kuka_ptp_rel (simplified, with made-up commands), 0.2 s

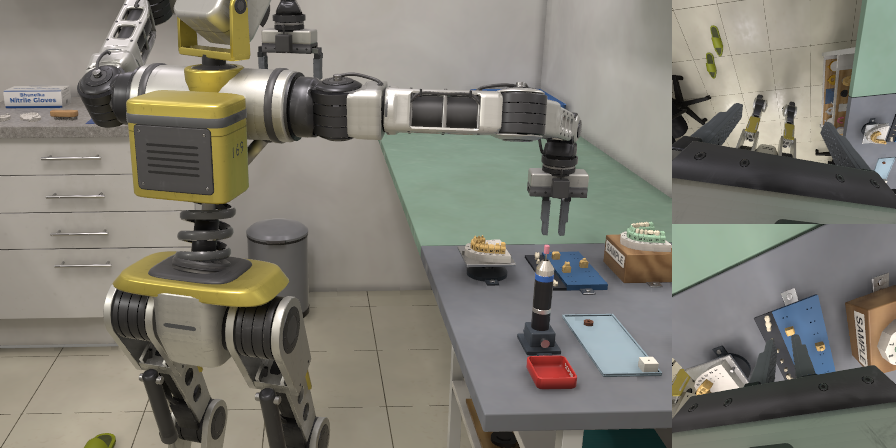R joints 95 84 -111 76 -86 75 -21, 370 -578 76, 0 0 -100, 21 -98 0, 22. L joints 123 12 -97 86 121 -93 72, 404 -3 334, 0 0 -100, 0 -100 0, 110. Torso joints 416. Base. Camera -1240 -626 612, 90 29 -32, 30 -95 0

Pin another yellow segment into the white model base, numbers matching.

R: PTP_REL {A1 -0.54, A2 -2.48, A3 -3.30, A4 -4.14, A5 2.89, A6 -2.93, A7 -7.77}
L: PTP_REL {A1 0.00, A2 -0.04, A3 0.01, A4 -0.11, A5 0.01, A6 -0.05, A7 -0.05}
